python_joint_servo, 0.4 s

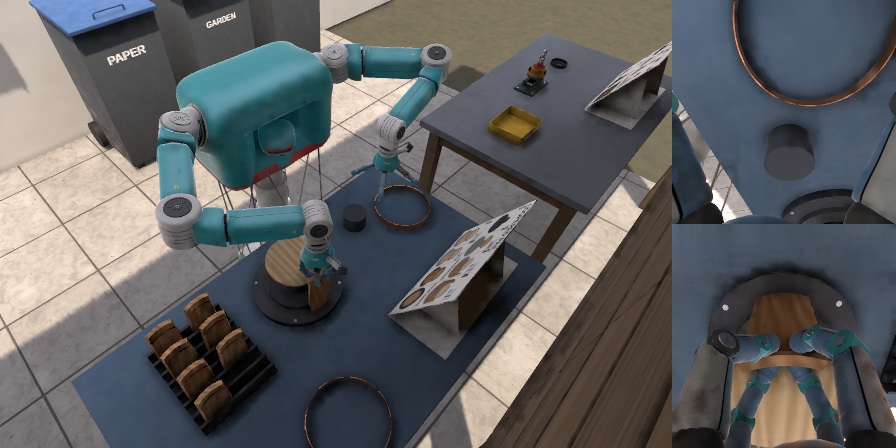R joints 82 49 -76 92 89 -85 -167, 501 -193 155, 3 -2 -100, -69 -73 0, 14, tips 0 -14 121, 15 0 121, 0 13 121, -14 0 121. L joints 79 64 -83 128 -96 77 116, 354 217 125, 1 0 -100, 82 57 1, 126, tips 0 105 99, 104 0 100, 0 -104 100, -104 0 100. Torso joints 440. Base. Camera 972 -570 1067, -48 44 -76, 67 74 1
right.servo_j([1.424, 0.854, -1.318, 1.611, 1.547, -1.484, -2.910])
right.gripper.move(0.014)
right.move_thumb(0.000, -0.014, 0.121)
right.move_index(0.015, 0.000, 0.121)
right.move_middle(0.000, 0.013, 0.121)
right.move_ring(-0.014, 0.000, 0.121)
left.servo_j([1.379, 1.115, -1.447, 2.233, -1.669, 1.337, 2.019])
left.gripper.move(0.126)
left.move_thumb(0.000, 0.105, 0.099)
left.move_index(0.104, 0.000, 0.100)
left.move_middle(0.000, -0.104, 0.100)
left.move_ring(-0.104, 0.000, 0.100)
torso.move(0.440)
base.move(0.000, 0.000, 0.000)

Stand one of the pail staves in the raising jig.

right.servo_j([1.419, 0.869, -1.322, 1.657, 1.522, -1.470, -2.878])
right.gripper.move(0.000)
right.move_thumb(0.000, -0.001, 0.114)
right.move_index(-0.008, -0.001, 0.107)
right.move_middle(0.002, -0.006, 0.109)
right.move_ring(0.007, -0.001, 0.108)
left.move_index(0.105, 0.000, 0.099)
left.move_middle(0.000, -0.106, 0.098)
left.move_ring(-0.106, 0.000, 0.098)
